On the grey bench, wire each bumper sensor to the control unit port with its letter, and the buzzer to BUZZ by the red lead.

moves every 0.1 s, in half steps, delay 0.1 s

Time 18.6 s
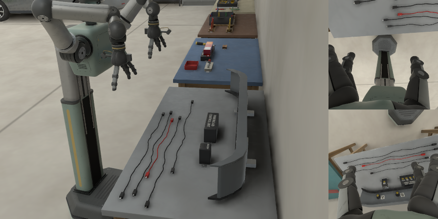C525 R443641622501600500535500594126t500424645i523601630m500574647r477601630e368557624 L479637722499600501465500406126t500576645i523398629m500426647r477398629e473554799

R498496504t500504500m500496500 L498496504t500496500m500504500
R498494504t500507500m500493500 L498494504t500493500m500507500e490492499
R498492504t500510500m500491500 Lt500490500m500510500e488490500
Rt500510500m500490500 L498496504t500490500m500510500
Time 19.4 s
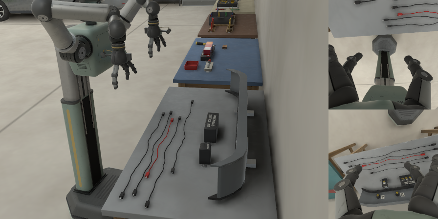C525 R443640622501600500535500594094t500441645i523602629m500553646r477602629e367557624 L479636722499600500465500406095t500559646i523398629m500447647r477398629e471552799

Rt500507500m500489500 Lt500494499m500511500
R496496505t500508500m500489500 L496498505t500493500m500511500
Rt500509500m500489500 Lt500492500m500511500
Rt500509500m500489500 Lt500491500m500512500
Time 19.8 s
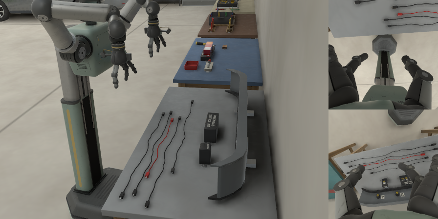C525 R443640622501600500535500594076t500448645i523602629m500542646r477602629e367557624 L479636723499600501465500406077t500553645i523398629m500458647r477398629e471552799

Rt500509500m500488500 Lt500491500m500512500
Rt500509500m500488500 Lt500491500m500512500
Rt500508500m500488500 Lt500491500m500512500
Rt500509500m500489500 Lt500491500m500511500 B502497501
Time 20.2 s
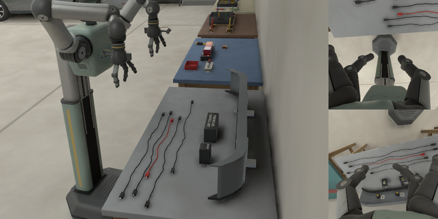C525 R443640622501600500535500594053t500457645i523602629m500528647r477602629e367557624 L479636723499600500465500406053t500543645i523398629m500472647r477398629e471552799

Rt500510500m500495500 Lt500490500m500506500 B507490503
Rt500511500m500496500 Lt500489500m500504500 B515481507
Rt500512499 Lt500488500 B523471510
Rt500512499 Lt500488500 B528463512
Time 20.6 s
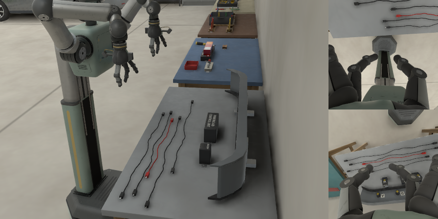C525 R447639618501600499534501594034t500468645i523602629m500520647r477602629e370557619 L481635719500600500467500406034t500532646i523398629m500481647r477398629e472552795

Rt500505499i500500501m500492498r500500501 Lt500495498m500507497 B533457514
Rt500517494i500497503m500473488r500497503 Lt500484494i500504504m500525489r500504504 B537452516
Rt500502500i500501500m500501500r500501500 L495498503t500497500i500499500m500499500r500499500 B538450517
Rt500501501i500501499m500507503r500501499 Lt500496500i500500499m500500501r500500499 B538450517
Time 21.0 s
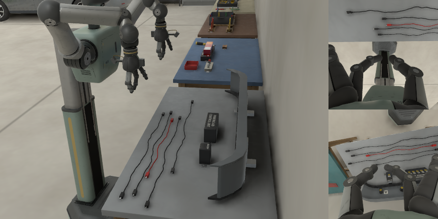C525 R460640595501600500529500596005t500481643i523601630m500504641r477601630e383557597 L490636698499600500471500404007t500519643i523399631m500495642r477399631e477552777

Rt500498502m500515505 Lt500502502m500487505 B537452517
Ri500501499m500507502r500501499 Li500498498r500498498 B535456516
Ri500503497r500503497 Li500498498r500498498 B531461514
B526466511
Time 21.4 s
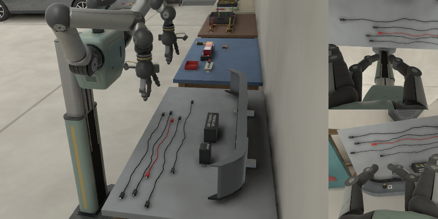C525 R476640574501600500525500597020t500480644i523600631m500518646r477600631e398557572 L500636679499600501476501403019t500520644i523401632m500484646r477401632e483552757

Ri500503497r500503497 B519475508
Lm500499500 B511485505
Li500497498r500497498 B505493502
hold
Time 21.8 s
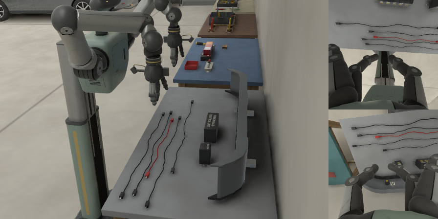C525 R483640565500600500522500597021t500480644i523601631m500518646r477601631e407557559 L506636670499600501478501402021t500520645i523402633m500482647r477402633e487552746

R497496508 Li500496496r500496496
Li500497497r500497497
hold
hold
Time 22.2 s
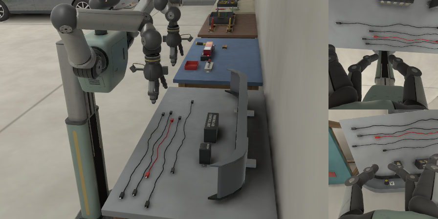C525 R483640566501600500522500597021t500480644i523601631m500518646r477601631e408557558 L505636671499600500478500402021t500520645i523398629m500482647r477398629e487552745

hold
hold
hold
hold
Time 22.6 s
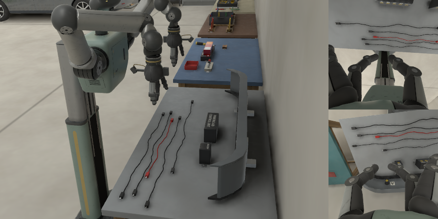C525 R483640565501600500522500597021t500480644i523601631m500518646r477601631e408557558 L505636670499600501478500402021t500520645i523398629m500482647r477398629e487552745

hold
R498492501e504494500 L498492501e501494497
R498482501e504482500 L498482501e501482497
R499468503e504468500 L499468503e501470497
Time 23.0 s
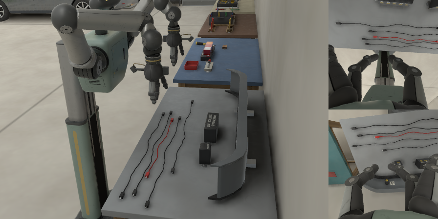C525 R483639565501600500522500597021t500480644i523601631m500518646r477601631e407556558 L505634670499600500478500402021t500520645i523398629m500482647r477398629e487552745

R497456503e505460502 L497458503e501462497
R497446503e502454505 L497448503e499456498
R497446503e502454505 L497448503e497456497
R497456503e505458502 L497458503e501460497
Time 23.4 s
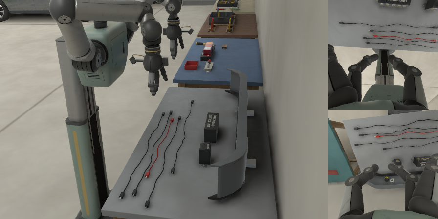C525 R483629565501600500522500597021t500480644i523601631m500518646r477601631e407548559 L505625670499600500478500402021t500520645i523398629m500482647r477398629e487544745

R499458503e505458502 L499458503e501460497
R499460503e506460499 L499460503e501460497
R497460503e504460500 L497460503e502460499
R497458503e504458500 L497460503e504460498
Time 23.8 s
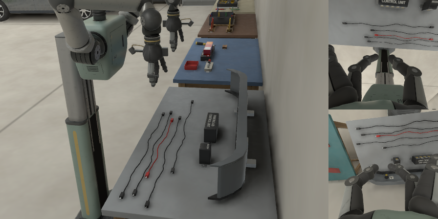C525 R483620565501600500522500597021t500480644i523601631m500518646r477601631e407539559 L505616670499600500478500402021t500520645i523398629m500482647r477398629e487534745

R497454503e505456502 L497456503e501458497
R497456503e504458500 L497458503e501460497
R497460503e504460500 L497460503e503462497
R499460503e506460499 L499460503e504462498
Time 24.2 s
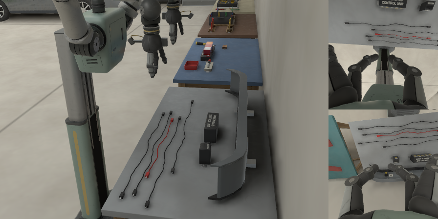C525 R483610566501600500522500597021t500480644i523601631m500518646r477601631e407528559 L505605670499600500478500402021t500520645i523398629m500482647r477398629e487523745

R499460503e506460499 L499460503e501460497
R499458503e504458500 L497458503e501460497
R497462503e504460498 L497462503e504462498
R495472504e506468495 L497474503e508468499
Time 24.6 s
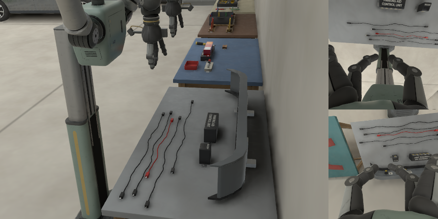C525 R483602565501600500522500597021t500480644i523601631m500518646r477601631e407521559 L505598670499600500478500402021t500520645i523398629m500482647r477398629e487516745

R497486503e505482498 L497488503
Re504494500
hold
hold
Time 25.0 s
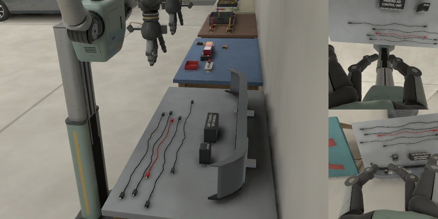C525 R483600565501600500522500597021t500480644i523601631m500518646r477601631e408517558 L505596670499600500478500402021t500520645i523398629m500482647r477398629e488512745

hold
hold
hold
L501498502
L503498497497498499500
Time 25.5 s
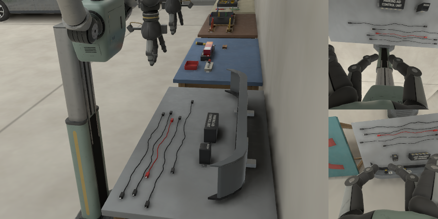C525 R483600566501600500522500597021t500480644i523601631m500518646r477601631e407517558 L505596670499600500478500402021t500520645i523398629m500482647r477398629e488512745

L506498493493496499500
L507498490491494500500e518518507
L510498487490494498500e525522506
L512498484488492497500e523524507
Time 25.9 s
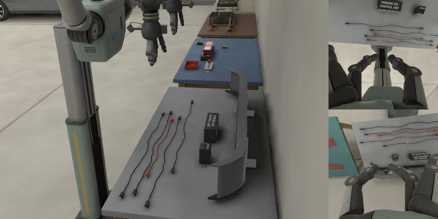C525 R483600565501600500522500597021t500480644i523601631m500518646r477601631e408517558 L507596668500600496481496402021t500520645i523398629m500482647r477398629e490514746

L516498482486490498500e525526511
L520496480484486498500e529530511
L523494477482484499500e531536515
L527494477479482498500e531542517
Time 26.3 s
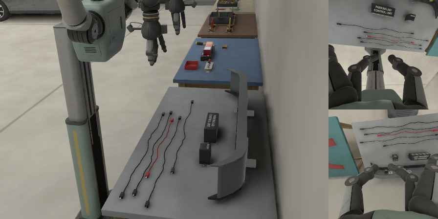C525 R483600565501600500522500597021t500480644i523601631m500518646r477601631e407516558 L511595663502599487488487402021t500520645i523398629m500482647r477398629e495520748

L534492478478478499500e533546520
L539490480476476500500e533548520
L545490484474472501500e532554523
L549490487474470501500e531560526
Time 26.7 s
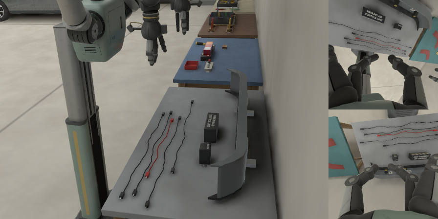C525 R483600565501600500522500597021t500480644i523601631m500518646r477601631e407517558 L520594656506595469506469405021t500520645i523398629m500482647r477398629e504532754

L552490490472468501500e530564524
L553496492472470501500e529568522
L543504488477476502500e527568516
L524514476478486499500e527570507
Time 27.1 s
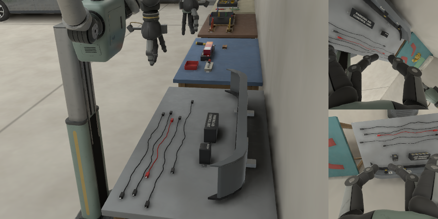C525 R483600566501600500522500597021t500480644i523601631m500518646r477601631e407517558 L530593653512588455526453415021t500520645i523398629m500482647r477398629e508543758

L505520463477498497500e527574501
L487524451477508497500e526580495
R496498502 L476524445476512495500e522578490
L471518445475510494500e519582489
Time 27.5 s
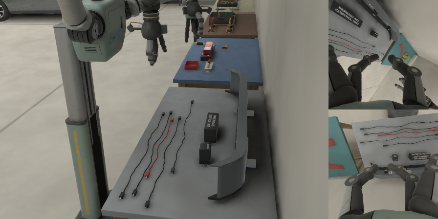C525 R483600566501600500522500597021t500480644i523601631m500518646r477601631e407517558 L533597645514580441529440425021t500520645i523398629m500482647r477398629e514558758

L472512451473508494500e515588489
L473508455472506497500e511592491
L478502461471502498500e504592489
L481498467469498499500e498596495
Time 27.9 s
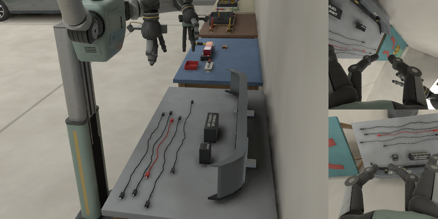C525 R483600565501600500522500597021t500480644i523601631m500518646r477601631e407517558 L527600633512566426522426437021t500520645i523398629m500482647r477398629e517577756

L487492475469494499500e491598500
L493490485469490499500e484598498
L501488493470488500500e478600499
L507488501471484500500e472598501
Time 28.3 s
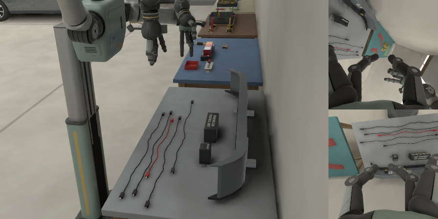C525 R483600566501600500522500597021t500480644i523601631m500518646r477601631e407517558 L525598626517545413525412459021t500520645i523398629m500482647r477398629e514603755

L513492510473482494500e464594498
L519500513480478489500e459598492
L522504514482472493500e455594483
L523506516472460515500e448594482
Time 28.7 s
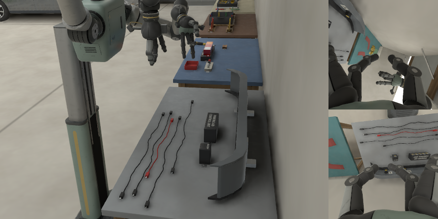C525 R483600566501600500522500597021t500480644i523601631m500518646r477601631e407517558 L528597627529530409526406477021t500520645i523398629m500482647r477398629e509618754

L522508521453450552500e441590487
L521510528438446576500e439578492
L517514534433448585500e440566494
L514522542433452585500e444556497
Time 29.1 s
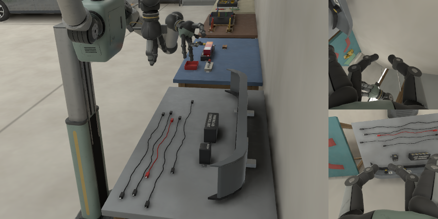C525 R483600565501600500522500597021t500480644i523601631m500518646r477601631e407517558 L535599632556518419562426527021t500520645i523398629m500482647r477398629e494639751

L512530547432452583500e445552498
L508538551435452579500e445546498
L505546555438454578500e443540499
L505556561438452578500e444538501
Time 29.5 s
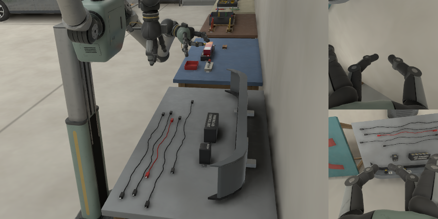C525 R483600566501600500522500597021t500480644i523601631m500518646r477601631e407516558 L538608643571522433569497573021t500520645i523398629m500482647r477398629e481650751

L509568570441446574500e443534506
L518588589449440573500e441530509
L531614613460432573500e441524515
L543632641475426566500e444518523
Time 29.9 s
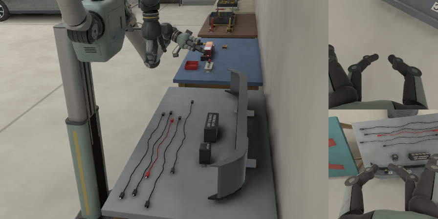C525 R483600565501600500522500597021t500480644i523601631m500518646r477601631e407517558 L541623657577539450526552581021t500520645i523398629m500482647r477398629e470656752

L540646658489428558500e447512528
L529638664500434548500
L513628663504440544500
L495616656507444541500
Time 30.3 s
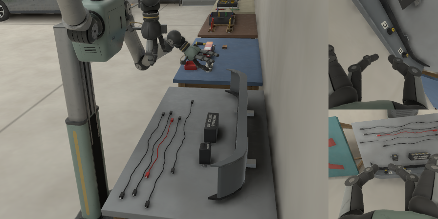C525 R483600566501600500522500597021t500480644i523601631m500518646r477601631e408517558 L549658694568573489451555568021t500520645i523398629m500482647r477398629e453661758

L480600642509448535500e472498530
L471586631509452531500
L464574617508458527500
L461562603506462524500
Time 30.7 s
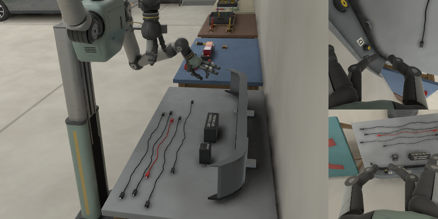C525 R483600566501600500522500597021t500480644i523601631m500518646r477601631e407517558 L544678722548587513420537548021t500520645i523398629m500482647r477398629e448660762

L462550587504468520500
L465540573506472517500e482498508
L469530558504478514500
L476522544504484509500
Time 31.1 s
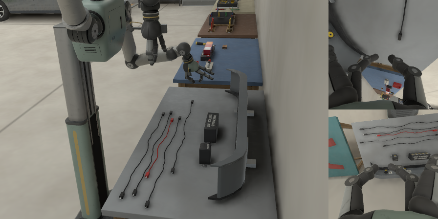C525 R483600566501600500522500597021t500480644i523601631m500518646r477601631e408517558 L536690742528592527406521527021t500520645i523398629m500482647r477398629e442660765

L482514528503488507500
L489506516
hold
hold
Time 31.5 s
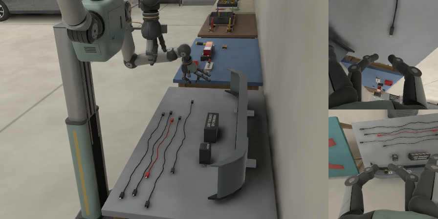C525 R483600566501600500522500597021t500480644i523601631m500518646r477601631e408516558 L532694749521593531403515518021t500520645i523398629m500482647r477398629e440660767

hold
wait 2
L499498498
hold
hold
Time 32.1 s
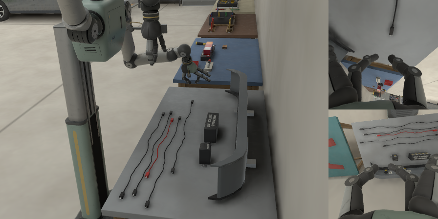C525 R483600566501600500522500597021t500480644i523601631m500518646r477601631e408516558 L532694748521593531403515519021t500520645i523398629m500482647r477398629e440660767

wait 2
R500502500
R503506497501498497500
R504512494501498493500
R507516490502498490500
